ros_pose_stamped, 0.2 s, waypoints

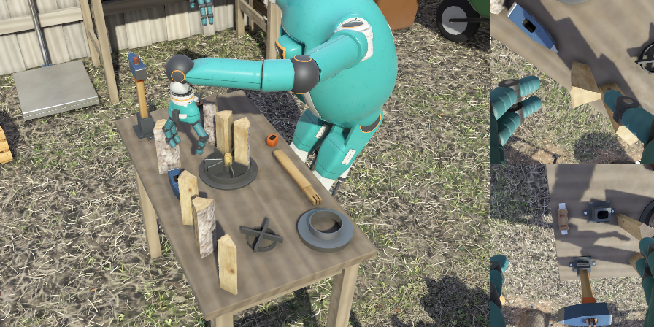R 386 -209 1112, 0 1 -100, 0 100 1, 126, tips 0 -75 146, 12 74 147, -12 74 147. L 615 293 974, 0 0 -100, -59 81 0, 63, tips 0 41 145, 12 -40 147, -12 -39 147. Base. Camera 944 1445 1879, -31 -71 -63, -91 40 -1
right_pose: {position: {x: 0.3858, y: -0.2091, z: 1.1124}, orientation: {x: 0.000, y: 1.000, z: 0.003, w: 0.002}}
right_gripper: {position: 0.1261}
right_thumb: {thumb_x: 0.0000, thumb_y: -0.0749, thumb_z: 0.1456}
right_index: {index_x: 0.0115, index_y: 0.0736, index_z: 0.1467}
right_middle: {middle_x: -0.0115, middle_y: 0.0736, middle_z: 0.1467}
left_pose: {position: {x: 0.6154, y: 0.2930, z: 0.9740}, orientation: {x: 0.308, y: -0.951, z: 0.001, w: 0.001}}
left_gripper: {position: 0.0631}
left_thumb: {thumb_x: 0.0000, thumb_y: 0.0406, thumb_z: 0.1451}
left_index: {index_x: 0.0115, index_y: -0.0398, index_z: 0.1468}
left_middle: {middle_x: -0.0115, middle_y: -0.0394, middle_z: 0.1468}
base: {forward: 0.0000, left: 0.0000, turn_left: 0.000}

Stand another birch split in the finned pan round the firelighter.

left_pose: {position: {x: 0.6279, y: 0.3241, z: 0.9566}, orientation: {x: 0.341, y: -0.940, z: -0.002, w: -0.001}}
left_thumb: {thumb_x: 0.0000, thumb_y: 0.0413, thumb_z: 0.1451}
left_index: {index_x: 0.0115, index_y: -0.0395, index_z: 0.1468}
left_middle: {middle_x: -0.0115, middle_y: -0.0392, middle_z: 0.1468}
